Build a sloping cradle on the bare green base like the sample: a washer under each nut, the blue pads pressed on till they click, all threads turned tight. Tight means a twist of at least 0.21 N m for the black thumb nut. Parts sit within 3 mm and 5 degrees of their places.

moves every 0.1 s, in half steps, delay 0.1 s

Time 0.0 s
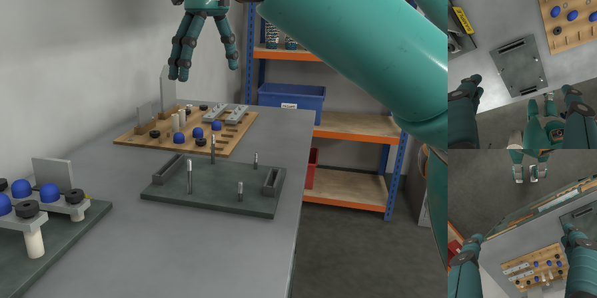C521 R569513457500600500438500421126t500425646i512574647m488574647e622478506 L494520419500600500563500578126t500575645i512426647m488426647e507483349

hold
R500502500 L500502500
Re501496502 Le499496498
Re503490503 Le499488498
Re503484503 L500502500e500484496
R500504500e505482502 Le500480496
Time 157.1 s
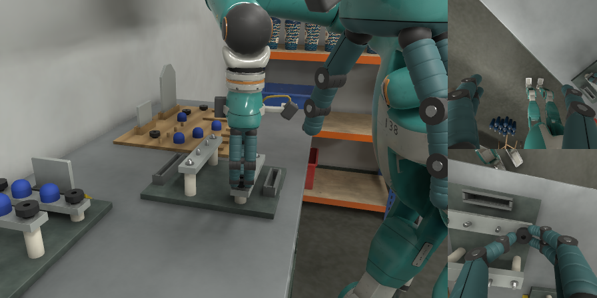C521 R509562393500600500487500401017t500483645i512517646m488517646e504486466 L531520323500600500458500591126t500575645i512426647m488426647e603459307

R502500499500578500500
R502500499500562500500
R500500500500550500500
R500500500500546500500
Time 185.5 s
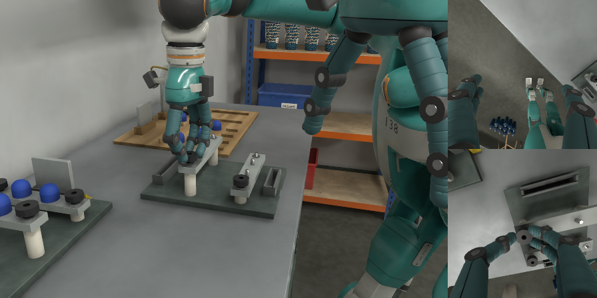C521 R486554398500600500548500588019t500483645i512518646m488519646e503490471 L531520323500600500458500591126t500575645i512426647m488426647e603459307

R498498501500606500500t500514494i500488496e502492504
R498500501500614500500t500516494i500487496m500487496
R500498500501618502500t500517493i500486495m500486495e502488499
R500500500501618502500t500519492i500484495m500485495
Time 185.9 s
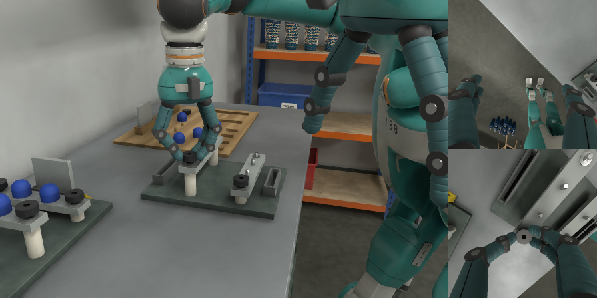C521 R486554398501600500594499533018t500483644i512518646m488518646e503488471 L531520323500600500458500591126t500575645i512426647m488426647e603459307

R500500500501618502500i500484494
R500500500500618500500e502488499
R500500500500618500500
R502500499501616502500
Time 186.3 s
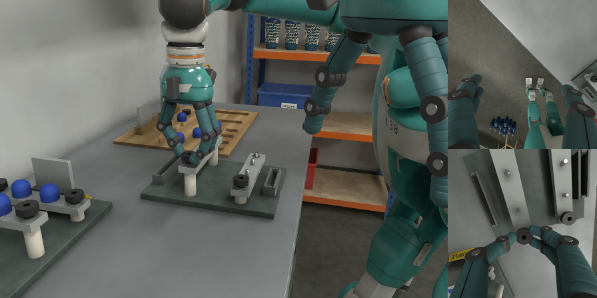C521 R486554399501600500585500447018t500483645i512518646m488518646e503486471 L531520323500600500458500591126t500575645i512426647m488426647e603459307

R501500497501618502500e504488498
R499500498501618502500
R499500498500618500500
R499500498500616500500e503486496
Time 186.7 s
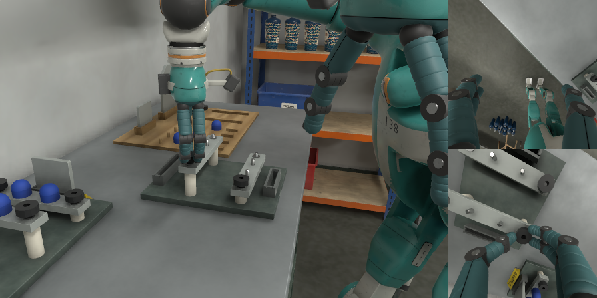C521 R486554399500600500511500401018t500482645i512517646m488518646e504484471 L531520323500600500458500591126t500575645i512426647m488426647e603458307

R499500498501618502500
R499500498501618502500
R499500498501616502500e504484494
R499500498501618502500
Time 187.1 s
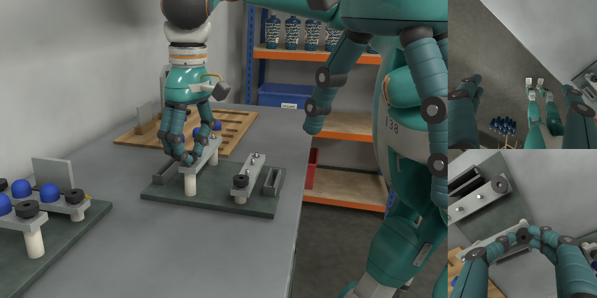C521 R487554399500600500430500429018t500482645i512517646m488518646e504482471 L531520323500600500458500591126t500575645i512426647m488426647e603458307

R499500498500618500500
R499500498500616500500e504488494
R499500498501618502500
R499500498501618502500
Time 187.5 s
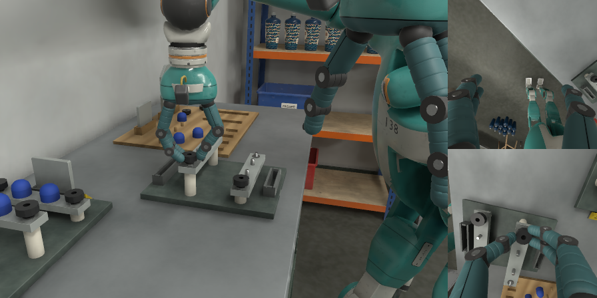C521 R487554398500600500400500509018t500482645i512517646m488518646e505479469 L531520323500600500458500591126t500575645i512426647m488426647e603459307

R499500498500618500500e504484491
R497500499500616500500
R499500498500612500500
R499500498500592500500i500486495m500485494e505486493
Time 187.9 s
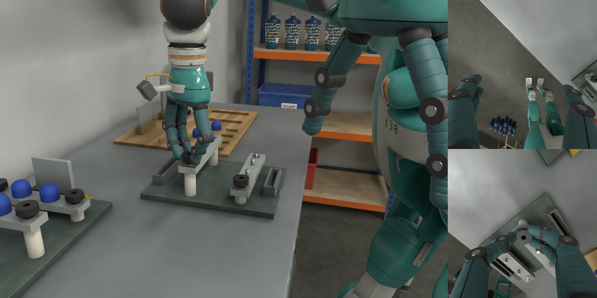C521 R486554398500600500445500583018t500483645i512517646m488518646e506475468 L531520323500600500458500591126t500575645i512426647m488426647e603459307

R499500498500566500500
R500500500500534500500
hold
hold
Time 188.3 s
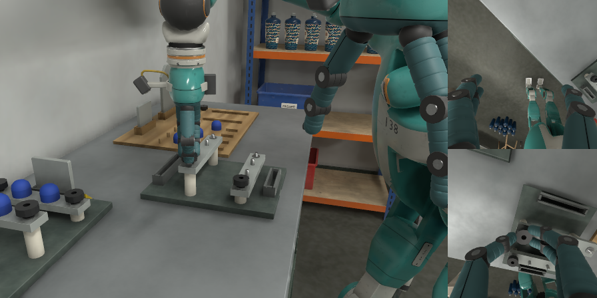C521 R486554398500600500493500600018t500483645i512517646m488518646e507473467 L531520323500600500458500591126t500575645i512426647m488426647e603459307

R502500499500494500500t500515494i500489497m500488496
R502500499500486500500t500505498i500496499m500496499
R502500499500472500500t500499500i500501500m500501500
R502500499500458500500t500498500i500502500m500502500
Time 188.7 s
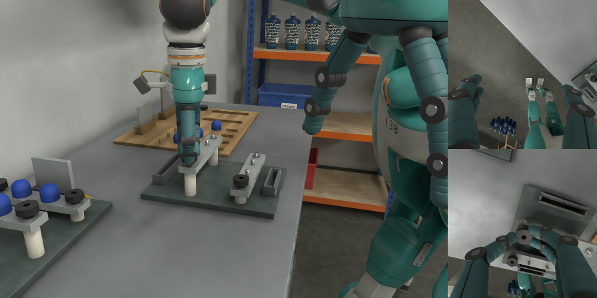C521 R486554398500600500488500599019t500482645i512518647m488518646e507474467 L531520323500600500458500591126t500575645i512426647m488426647e603459307

R500500500500436500500t500497500i500502500m500503500
R500500500500416500500t500496500i500503500m500503500e497508504
R501500502499402498500
R501500502499394498500
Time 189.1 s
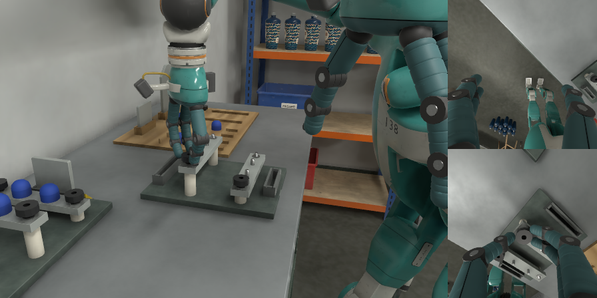C521 R486554398500600500445500583025t500479645i512521647m488522647e506476468 L531520323500600500458500591126t500575645i512426647m488426647e603459307

R499502503500392500500t500498500e496512506
R501500502500390500500i500501500
R501498502500390500500
R499500503499390498500m500501500e496510506
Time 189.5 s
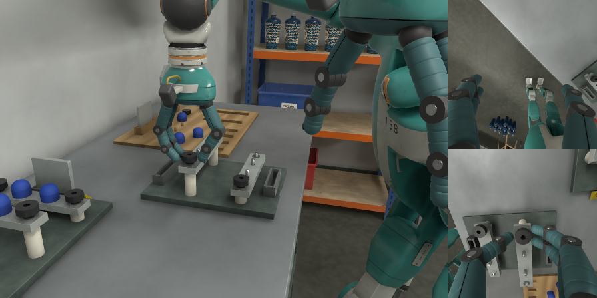C521 R487554398500600500401500516029t500476645i512523647m488523647e505478469 L531520323500600500458500591126t500575645i512426647m488426647e603458307

R498500501499390498500
R498500501500390500500
R499500503498390501500e497510504
R499502503499390498500
